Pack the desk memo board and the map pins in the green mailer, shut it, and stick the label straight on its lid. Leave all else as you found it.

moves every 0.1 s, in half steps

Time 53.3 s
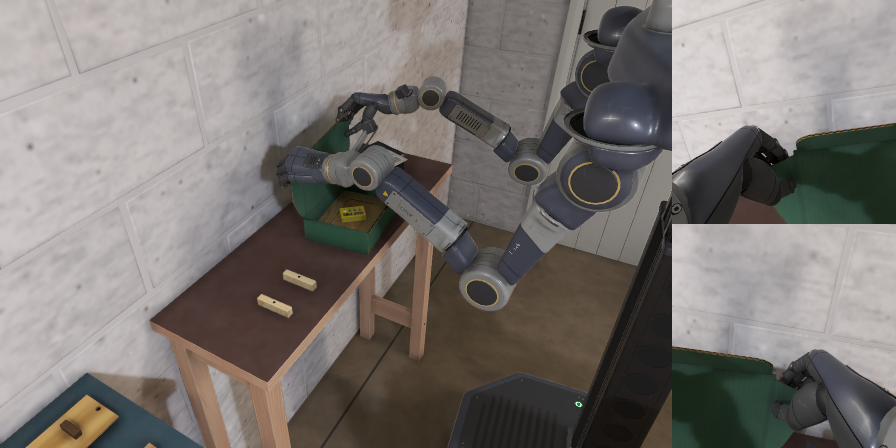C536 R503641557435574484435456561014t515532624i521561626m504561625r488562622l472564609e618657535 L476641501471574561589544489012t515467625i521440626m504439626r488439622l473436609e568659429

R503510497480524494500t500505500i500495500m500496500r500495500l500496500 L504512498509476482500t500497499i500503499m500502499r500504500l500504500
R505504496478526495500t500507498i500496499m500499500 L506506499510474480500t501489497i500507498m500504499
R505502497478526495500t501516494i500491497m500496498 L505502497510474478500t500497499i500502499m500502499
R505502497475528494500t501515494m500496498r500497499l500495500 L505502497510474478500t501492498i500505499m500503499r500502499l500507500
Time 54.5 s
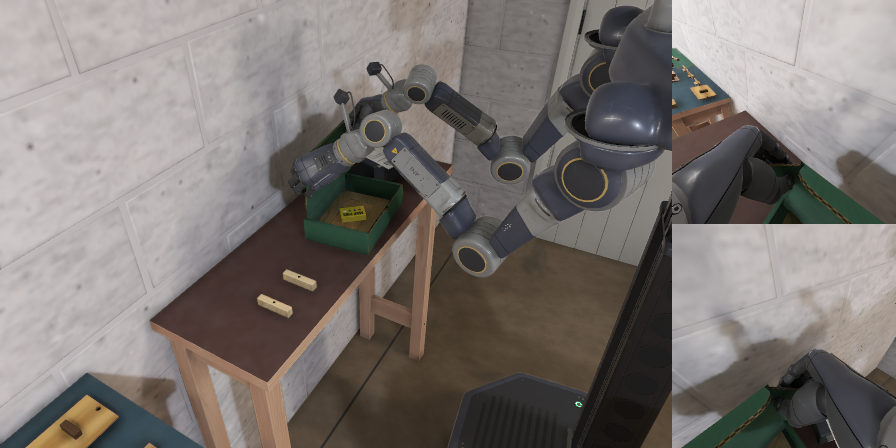C536 R505642555435575485485507599001t514538624i520552623m504557624r488561622l472556609e604653530 L479643500470574560585493551004t514464624i521447625m504444625r488439622l472446609e568652445

R501504493473528495500t503508497i500502500m500500501r500499500 L507504506511472477500t503497499r500502499
R500504491475528494500t503506498m500501501r500499500 L508504507513474476500t501498500i500499500
R498504492475526494500r499500500 L505504506513474476500r500501500
R498504490473526495500r500499500 L506502508511474477500t501499500r500499500
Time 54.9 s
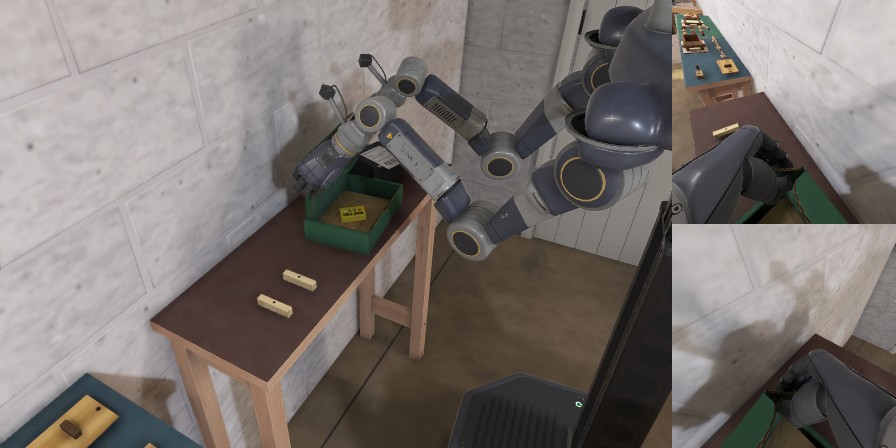C536 R505643554435575485507526596003t514538624i520554623m504558625r488563621l472556609e597649529 L480643500470574560570474567005t514465624i521446625m504443625r488438621l472446609e566647452

R498504490473526495500t503508497i500499500m500499499l500499500 L507502510511474477500i500499500
R498502490475526494500t503509497i500498500m500498499r500499500 L507502510513474476500
R498502490475526494500t503510497 L506502508513474476500t501500500r500499500
R498502490476526496500t503510497i500498500m500497500 L506502508512474479500
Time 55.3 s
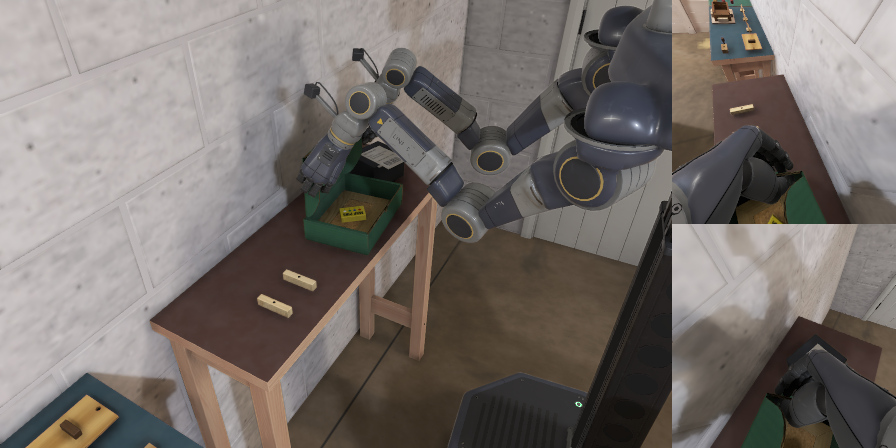C536 R505643553435575484528542586002t514538623i520553624m504558625r488562621l472555609e590645527 L481643501471574560548457576006t514464624i521445625m504442626r488437621l472446609e564641458

R499502489476526496500m500496499 L506502508510476480500
R500504491480520496500m500496499 L506502508509480482500r500499501
R498504492486514498500t504508497i500500499r500499500 L505502506508486488500
R498504492490508498500t505508498i500501500r500499500 L505502506506494493500t502497499i500501500
